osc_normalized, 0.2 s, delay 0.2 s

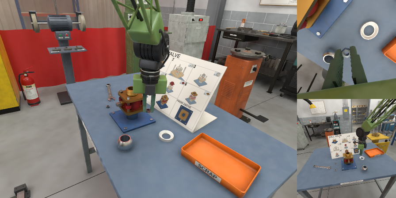R 882 51 117, 0 0 -100, 49 -87 0, 16. Base. Camera 394 -186 466, 79 39 -48, 46 -89 5

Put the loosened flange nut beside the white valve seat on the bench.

[-0.050, -0.040, -0.201, -0.012, 0.003, -0.165, 0.76, 0.000, 0.000, 0.000]
